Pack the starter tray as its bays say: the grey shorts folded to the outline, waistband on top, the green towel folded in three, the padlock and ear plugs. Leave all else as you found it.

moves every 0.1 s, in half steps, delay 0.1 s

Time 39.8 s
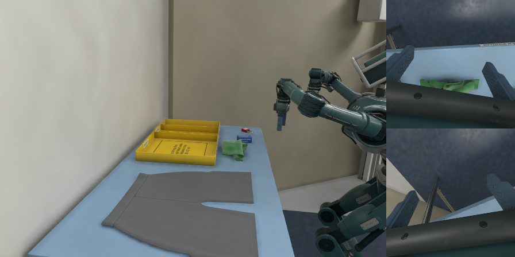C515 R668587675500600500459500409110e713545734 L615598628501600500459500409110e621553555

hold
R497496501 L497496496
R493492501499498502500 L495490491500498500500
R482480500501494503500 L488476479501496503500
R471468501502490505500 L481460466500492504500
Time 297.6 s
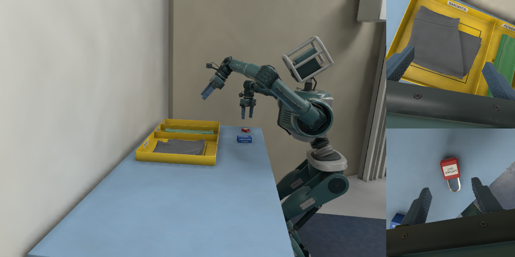C515 R592615750500600500576500565065e654578787 L515564647438579498496500600109e580530582

R500500500502500501500
R501502498503500504500 L500500500
R504506497506500505500
R504508497508500506500
R503512499510502507500
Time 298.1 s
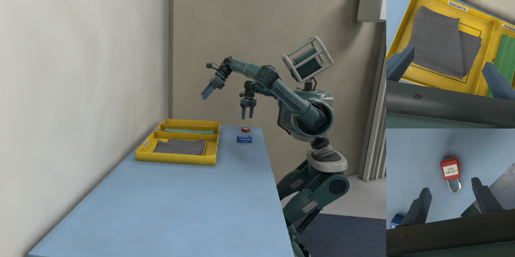C515 R592615749499600501576500565065e655579787 L515564647438579498496500600109e580530582

R500516500511502510497
R500522500511500510500e509506500
R500524500511500510500
R500524500511502510500
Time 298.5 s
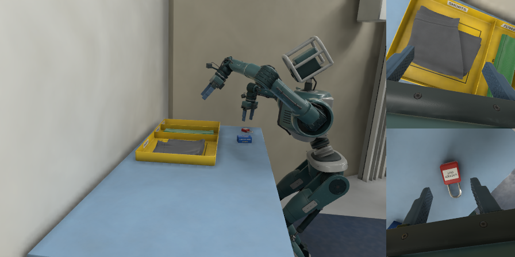C515 R592618749492599510576500565062e656581787 L515564647438579498496500600109e580530582

R499524502511502510500
R499528502511500510500
R496530503511500510496e509502500
R496532503508500506500e506494501
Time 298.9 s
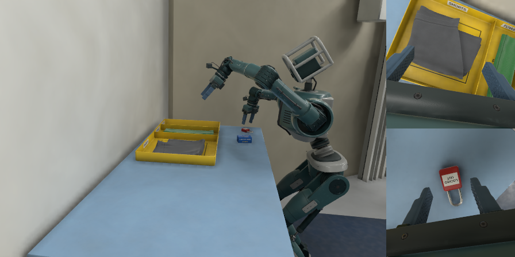C515 R592624749485597518577500564062e658583786 L515564647438579498496500600109e580530582

R496534503506500505497e506492501
R496536505
R496536505503500504500
R496528505
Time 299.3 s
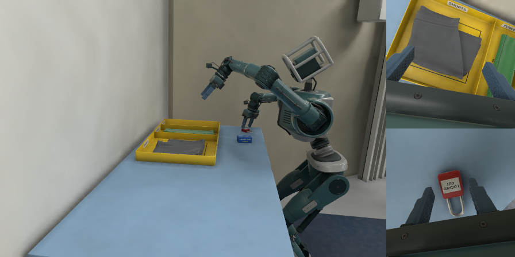C515 R591631750481596523577500564055e659582786 L515564647438579498496500600109e580530582

R499518502502500501500
R499508502
hold
R500500500
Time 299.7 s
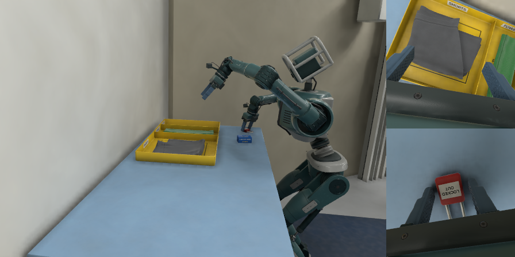C515 R591635751480595524577500564055e659582786 L515564647438579498496500600109e580530582

hold
R500500500500500500494
hold
R500500500500500500494
hold
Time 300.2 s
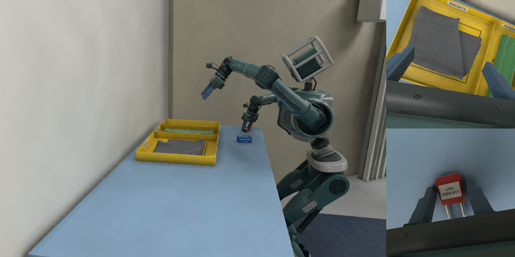C515 R591636751480595524577500564049e659582786 L515564647438579498496500600109e580530582

R500500500500500500494
hold
R500500500500500500494
hold
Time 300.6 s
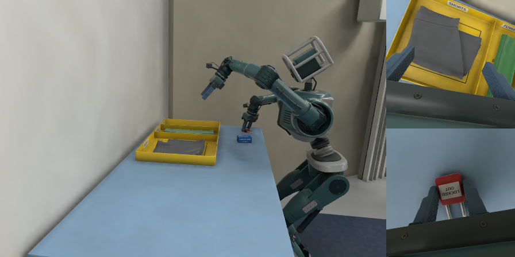C515 R591635751480595524577500564039e659582786 L515564647438579498496500600109e580530582

R500500500500500500494
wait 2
R500496500
R500490500
R498480499500498500500e499492502
R498472499500496500500e498484504
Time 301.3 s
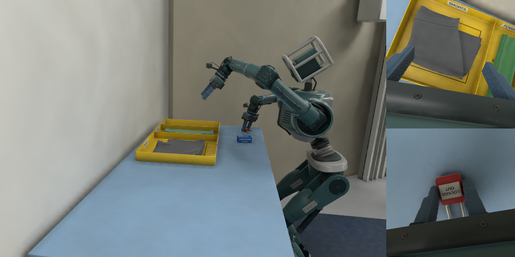C515 R591635751480595524577500564037e659582786 L515564647438579498496500600109e580530582

R496464500500496500500
R491458500500496500500
R482454500500492500500
R475456501500486500500
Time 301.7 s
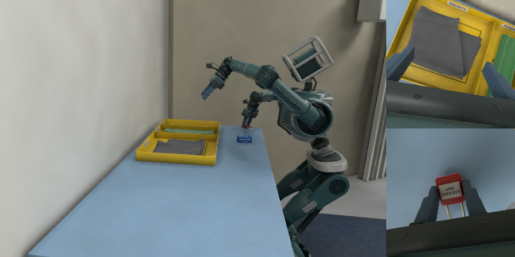C515 R590627751479595523575500566037e658579786 L515564647438579497496500600109e580530582

R462458502500482500500
R447460504500482500500
R437464503500480500500
R428470503502480501500
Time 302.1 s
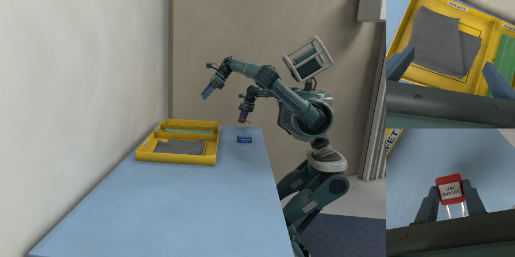C515 R582619751477595521567500574037e652575787 L515564647438579497496500600109e580530582

R425478504501480503500
R424484506499480502500
R429490506500480500500
R431496505500482500500e456472490
